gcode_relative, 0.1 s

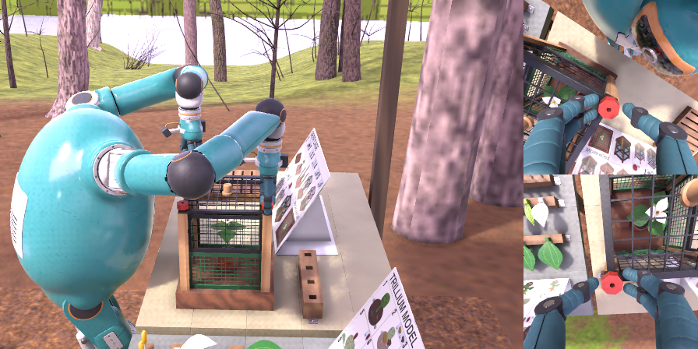R 330 -393 301, 0 0 -100, 47 88 0, 33, tips 0 -25 145, 12 25 147, -12 25 147. L 241 -106 304, -1 0 -100, 0 100 0, 33, tips 0 25 145, 12 -24 146, -12 -26 147. Base. Camera -314 -1575 974, 43 81 -40, 89 -46 2

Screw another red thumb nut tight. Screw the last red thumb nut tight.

T1 G91 G1 X0.7 Y-0.4 Z-0.5 A0.0 B0.1 C13.1 S37.5
T2 G91 G1 X0.0 Y0.0 Z0.0 A0.1 B-0.1 C12.7 S37.0
